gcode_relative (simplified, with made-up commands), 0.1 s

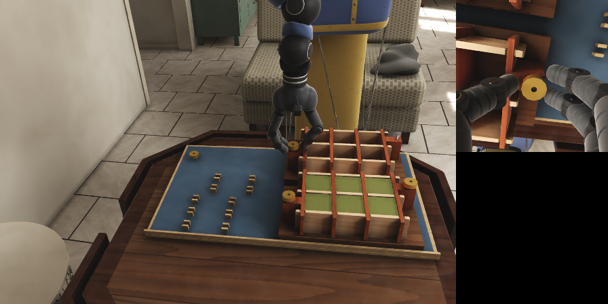R 836 -158 870, 1 0 -100, 4 -100 0, 30, tips 0 -27 176, 15 26 178, -15 26 178. Camera 1769 -151 1493, -81 -16 -57, -14 99 -8

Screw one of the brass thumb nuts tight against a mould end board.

G91 G1 X-0.5 Y-0.6 Z0.0 A0.0 B0.0 C11.4 S29.7
